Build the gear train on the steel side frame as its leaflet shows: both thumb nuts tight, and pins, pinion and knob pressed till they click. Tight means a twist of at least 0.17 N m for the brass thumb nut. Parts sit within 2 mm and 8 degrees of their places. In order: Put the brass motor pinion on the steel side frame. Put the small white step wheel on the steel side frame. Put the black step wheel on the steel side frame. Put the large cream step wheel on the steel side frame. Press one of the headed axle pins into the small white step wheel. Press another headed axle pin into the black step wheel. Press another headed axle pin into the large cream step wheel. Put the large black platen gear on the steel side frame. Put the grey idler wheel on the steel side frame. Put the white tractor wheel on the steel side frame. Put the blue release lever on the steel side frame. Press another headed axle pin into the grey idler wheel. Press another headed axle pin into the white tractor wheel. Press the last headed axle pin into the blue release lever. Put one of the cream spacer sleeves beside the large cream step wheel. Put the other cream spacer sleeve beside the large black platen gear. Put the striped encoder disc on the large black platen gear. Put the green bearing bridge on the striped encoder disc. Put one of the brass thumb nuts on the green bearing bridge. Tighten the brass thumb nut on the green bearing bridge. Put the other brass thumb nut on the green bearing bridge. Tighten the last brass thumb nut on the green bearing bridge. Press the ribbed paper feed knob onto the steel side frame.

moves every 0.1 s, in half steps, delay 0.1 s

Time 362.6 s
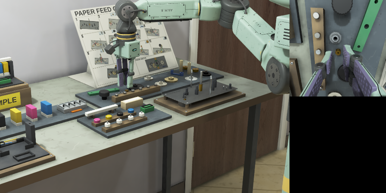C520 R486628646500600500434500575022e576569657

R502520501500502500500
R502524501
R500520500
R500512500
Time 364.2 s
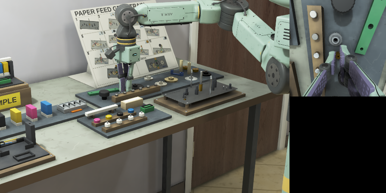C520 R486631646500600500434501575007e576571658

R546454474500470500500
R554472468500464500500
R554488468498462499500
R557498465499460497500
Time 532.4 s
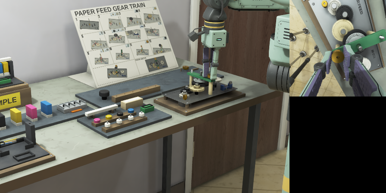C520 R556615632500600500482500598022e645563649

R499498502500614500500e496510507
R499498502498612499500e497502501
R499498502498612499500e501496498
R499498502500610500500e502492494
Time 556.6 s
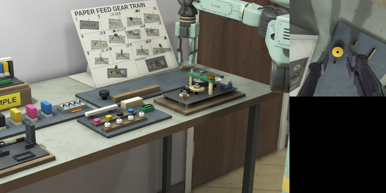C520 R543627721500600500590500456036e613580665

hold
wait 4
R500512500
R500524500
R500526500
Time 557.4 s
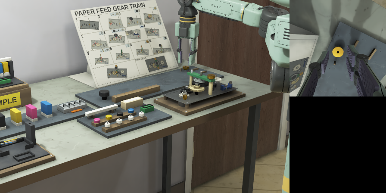C520 R543628721500600500590500456036e613581665

R500520500
R502512501
hold
R500500500
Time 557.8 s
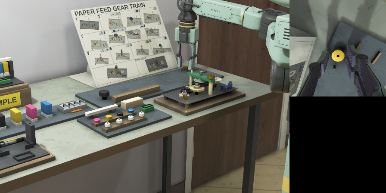C520 R543633721500600500590500456036e614583665

R500500500500500500464
hold
R500500500
hold
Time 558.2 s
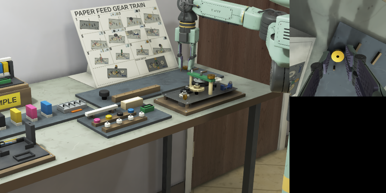C520 R543633721500600500590500456027e614583665

hold
hold
R500496500
R499482497500498500500
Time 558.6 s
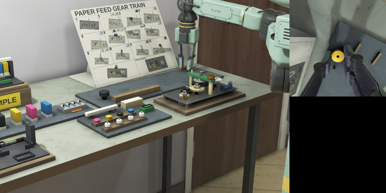C520 R543633721500600500590500456023e614583665

R499462489500496500500
R501448465500488500500
R501442437500480500500
R499452416500472500500
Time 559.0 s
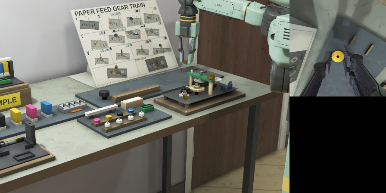C520 R543626718500600500592500460023e615579664

R498468405498468499500
R497478401498466499500
R498480399496466499500e530496492
R497480396496464499500e525498493
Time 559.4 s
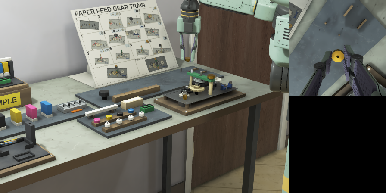C520 R543617695500600501599500485023e624574661

R498480399498464499500e519496493
R498480399498466499500
R497482401498466499500
R497482401498466499500
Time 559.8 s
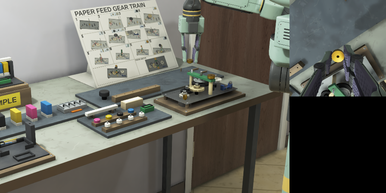C520 R542613673500600501599500511023e629573660

R497482401497466501500
R499484416496472499500
R497490434496478499500
R497500455498484499500
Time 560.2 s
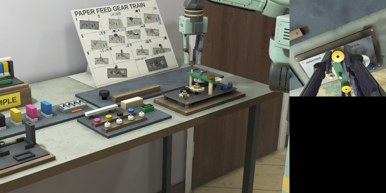C520 R542609654500600501594500533023e630571659

R499508475
R499506489498496499500
hold
R500500500
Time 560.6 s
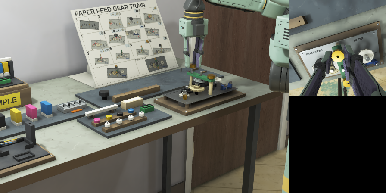C520 R542610649500600500592500539023e629571659

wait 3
R500502500
R500506500
R500508500
R500508500
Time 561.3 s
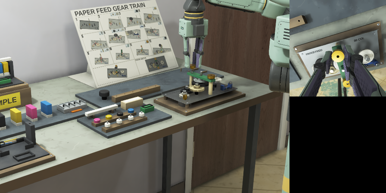C520 R542611649500600500592500539023e629572659

R498508499
R498506499
R500508500
R500508500
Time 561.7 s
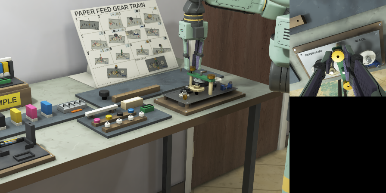C520 R542613649501600500592500539023e629572660

hold
R500502500
hold
hold
R500502500500522500500
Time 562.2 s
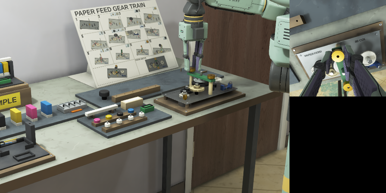C520 R542614649500600500592500539023e629573660

R500502500500548500500
R500502500500570500500e510474488
R500502500500586500500
R500502500500594500500
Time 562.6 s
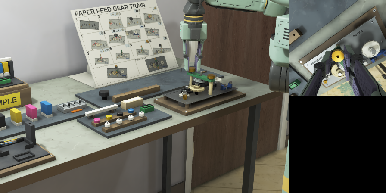C520 R542614649500600500600500499023e630569658

R500502500500594500500e505482491
R500502500500594500500e501496498
R500502500500592500500
R500502500500576500500
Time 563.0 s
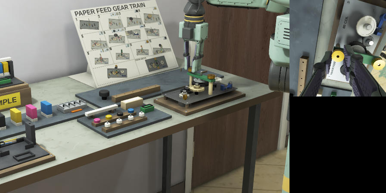C520 R542614649500600500575500434023e631564656

R500502500501558498500e502476488
R501502498501532498500
R501502498500510500500
hold
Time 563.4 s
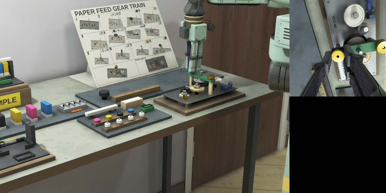C520 R542614649500600500547500412023e632558653

R500502500500500500500
hold
R500502500500498500510
R501502498500496500508
R500502500500490500500
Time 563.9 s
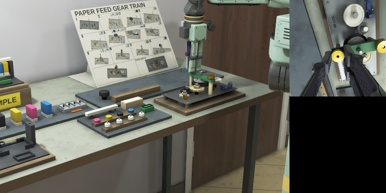C520 R542614649500600500546500411023e632558653

R500500500500468500500
R500500500500440500500
R500500500500414500500
R498500499500398500500
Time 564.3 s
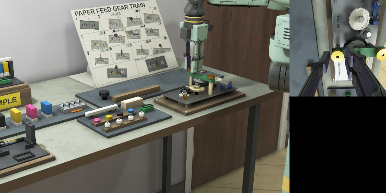C520 R542614649500600500561500421031e632562654

R498500499500392500500e488556526
R500500500500388500500e490548520
R500502500500390500500e496516507
R500500500500388500500e499506504
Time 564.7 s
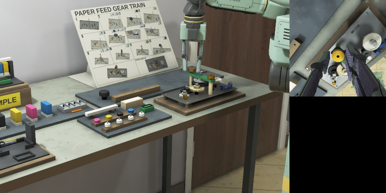C520 R542614649500600500600500495031e630572659

R500500500500390500500e500500500
R500502500500390500500e503494497
R500500500500390500500e500500500
R500498500500388500500e500498500
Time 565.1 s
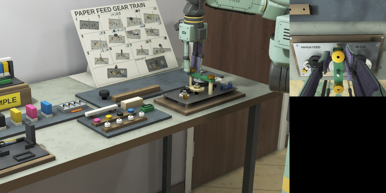C520 R542614649500600500571500570031e629572659

R500500500500390500500e499504502
R502500501500390500500e503496499
R500500500500390500500e499504502
R500500500500390500500e501496498
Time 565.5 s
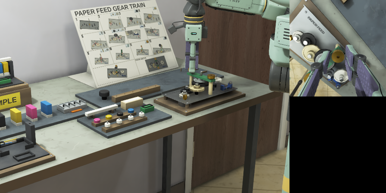C520 R542614649500600500495500600031e629572659

R500502500498388499500e500500500
R500500500500390500500e503498499
R500500500499390502500e499506502
R500500500500392500500e500500500
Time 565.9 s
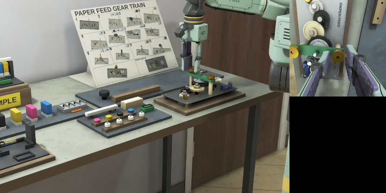C520 R542614649500600500422500563031e629572659

R500500500500388500500e501494498
R500500500500388500500e500500500
R500500500500388500500e500500500
R500500500500392500500e499504502
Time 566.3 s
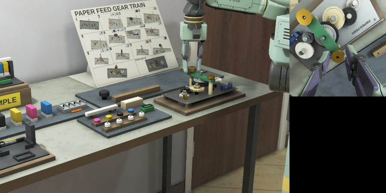C520 R542614649500600500401500486031e630572659

R500500500500404500500e503496499
R500500500500424500469e506490495
R500500500500456500500
R500500500500488500500
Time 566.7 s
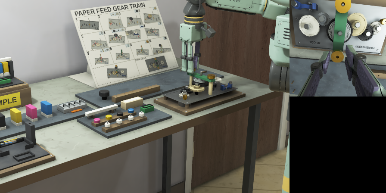C520 R542614649500600500434500425031e630571659

R500500500500526500500
R498500499500562500500
R498500499500588500500e508458481
R498500499500604500500
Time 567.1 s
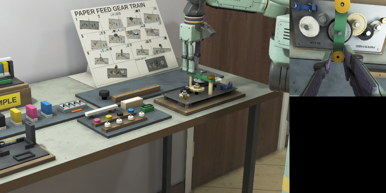C520 R542614649500600500423501436023e630569658

R498500499500610500500e503480490
R498500499500610500500e499504502
R498500499500610500500e500500500
R498500499500612500500e499502502
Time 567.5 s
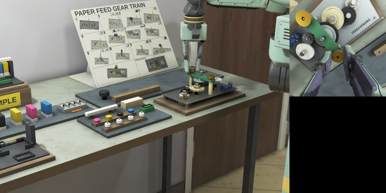C520 R542614649500600500400500500023e631564656

R498500499500612500500e500500500
R498500499500612500500e499502502
R500500500500612500500e499504502
R500500500500612500500e500500500
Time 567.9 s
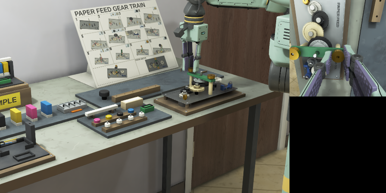C520 R542614649500600500441500581023e631564655

R500500500500612500500e497504501
R500500500500612500500e498500499
R500500500500612500500e498500499
R500500500501612498500e497502501
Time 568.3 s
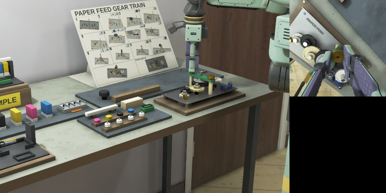C520 R542614649500600500520500598023e632564656

R500500500498610499500e498498499
R500500500500610500500e499502502
R500500500501612498500e500498500
R500498500500612500500e500500500
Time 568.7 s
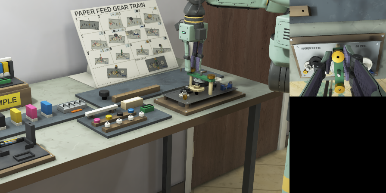C520 R542614649500600500580500560023e631564656

R500498500500612500500e501492496
R500498500500610500500e499494497
R501498498500610500500e498500499
R501498498498608499500e499496497
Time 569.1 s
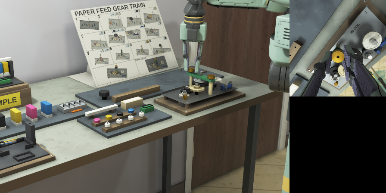C520 R542614649500600500595501470023e632563655

R501498498498596499500
R501498498500580500500e502472486
R501498498501546498500
hold
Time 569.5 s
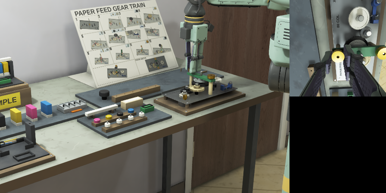C520 R542614649499600500553501415023e632560654

hold
hold
R501498498498496499510
R501498498498490499508
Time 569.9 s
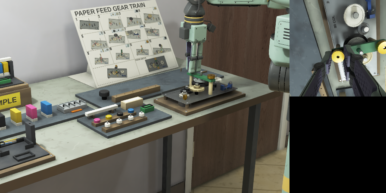C520 R542614649500600501547500412023e632559653

R501498498500466500500
R500500500500440500500
R498502499500416500500
R499502502500398500500
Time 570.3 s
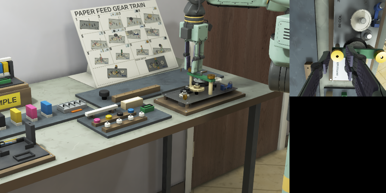C520 R542614649500600500572500431031e632562655

R500500500500390500500
R500500500500388500500
R500500500500388500500e495522509
R500500500500388500500e500500500
